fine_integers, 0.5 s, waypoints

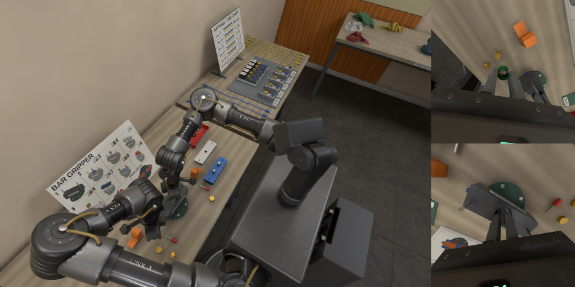R 448 -13 891, 0 0 -100, -73 68 0, 11. L 397 165 954, 0 0 -100, 73 -68 0, 24. Base. Camera 103 384 1886, 26 -59 -76, -86 -50 9
44794,-1349,89069,-12510,28788,-5,1097,39708,16506,95356,-28817,-12510,-32,2423,0,0,0

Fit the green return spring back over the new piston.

44782,-1466,89053,-12517,28817,56,2797,39696,16443,95394,-28865,-12505,-51,2013,0,-2,-7
